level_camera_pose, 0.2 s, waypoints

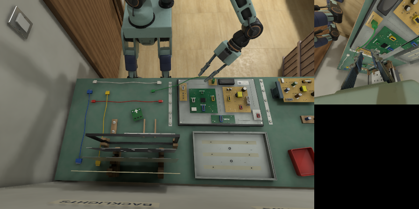R 205 754 447, -50 82 -26, 66 17 -73, 31. Base. Camera 880, -5 93 36, 100 5 0
R551689362450582474566517427031 B500500500

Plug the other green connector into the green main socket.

R546688361446580473573528438031
